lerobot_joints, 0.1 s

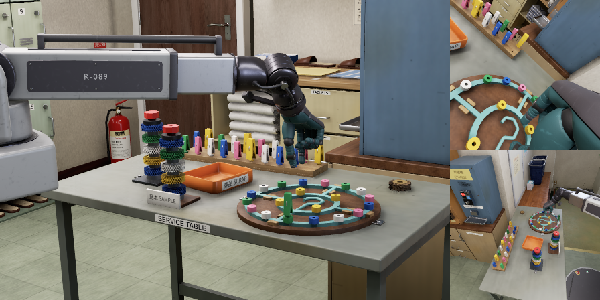R joints 29 87 97 25 -64 -53, 642 -240 124, -6 -4 -100, 95 29 -7, 10, tips 15 26 122, 15 68 123, 7 34 82, -8 30 74, -18 32 67. Torso joints 666. Base. Camera -477 -1365 542, 61 75 -24, 77 -63 -3
{"j1.pos": 29.0, "j2.pos": 86.6, "j3.pos": 96.6, "j4.pos": 24.8, "j5.pos": -64.1, "j6.pos": -53.0, "grip.pos": 10, "thumb_x.pos": 14.7, "thumb_y.pos": 26.3, "thumb_z.pos": 121.9, "index_x.pos": 15.2, "index_y.pos": 68.1, "index_z.pos": 122.7, "middle_x.pos": 6.9, "middle_y.pos": 33.9, "middle_z.pos": 82.4, "ring_x.pos": -8.2, "ring_y.pos": 30.3, "ring_z.pos": 73.9, "little_x.pos": -18.0, "little_y.pos": 31.5, "little_z.pos": 67.0, "t1.pos": 665.8, "forward.pos": 0.0, "left.pos": 0.0, "turn_left.pos": 0.0}

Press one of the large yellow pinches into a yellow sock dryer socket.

{"j1.pos": 24.7, "j2.pos": 86.6, "j3.pos": 119.8, "j4.pos": 24.3, "j5.pos": -62.0, "j6.pos": -48.9, "grip.pos": 10, "thumb_x.pos": 14.8, "thumb_y.pos": 26.3, "thumb_z.pos": 122.0, "index_x.pos": 14.8, "index_y.pos": 68.1, "index_z.pos": 122.5, "middle_x.pos": 5.9, "middle_y.pos": 34.9, "middle_z.pos": 85.4, "ring_x.pos": -8.2, "ring_y.pos": 31.3, "ring_z.pos": 76.9, "little_x.pos": -17.6, "little_y.pos": 32.5, "little_z.pos": 69.6, "t1.pos": 665.8, "forward.pos": 0.0, "left.pos": 0.0, "turn_left.pos": 0.0}
